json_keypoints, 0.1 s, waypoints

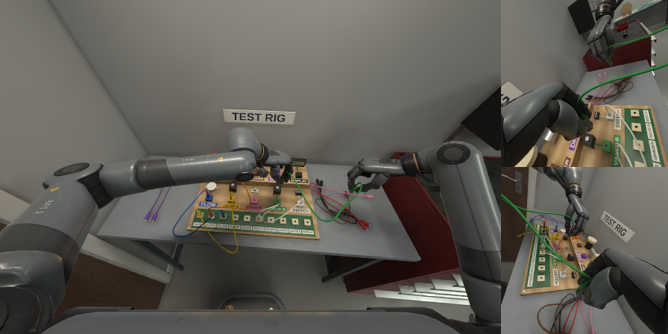R 441 -344 189, -9 22 -97, 64 76 11, 3, tips 16 36 123, 24 57 125, 6 53 124, -14 43 56. L 479 -110 180, -12 -20 -97, -52 84 -11, 3, tips 18 -37 123, 24 -58 125, 6 -56 125, -14 -43 56. Base. Head 0 49. Camera 129 0 644, 66 0 -75, 0 -100 0
{"right": {"points": [451.7, -370.4, 306.1, 433.5, -353.1, 188.2, 448.1, -335.7, 190.7], "thumb": [16.3, 35.8, 123.0], "index": [24.4, 56.9, 124.5], "middle": [5.6, 53.3, 123.9], "ring": [-13.6, 42.8, 56.0]}, "left": {"points": [493.4, -85.8, 296.6, 473.3, -100.1, 178.6, 485.3, -119.5, 181.1], "thumb": [17.6, -37.4, 123.1], "index": [24.4, -57.6, 124.6], "middle": [5.6, -56.1, 124.6], "ring": [-13.6, -43.0, 56.2]}, "base": [0.0, 0.0, 0.000], "head": [0.000, 0.849]}

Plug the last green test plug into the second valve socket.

{"right": {"points": [450.6, -370.4, 306.5, 434.5, -352.1, 188.6, 447.2, -336.8, 190.9], "thumb": [18.4, 50.1, 118.0], "index": [23.4, 45.9, 120.1], "middle": [5.6, 48.8, 122.2], "ring": [-13.5, 42.9, 55.9]}, "left": {"points": [494.8, -84.6, 282.2, 474.5, -101.2, 164.6, 485.0, -118.1, 166.9], "thumb": [19.1, -58.1, 115.2], "index": [23.5, -45.0, 119.6], "middle": [5.6, -44.2, 118.2], "ring": [-13.4, -42.6, 56.6]}, "head": [-0.005, 0.845]}
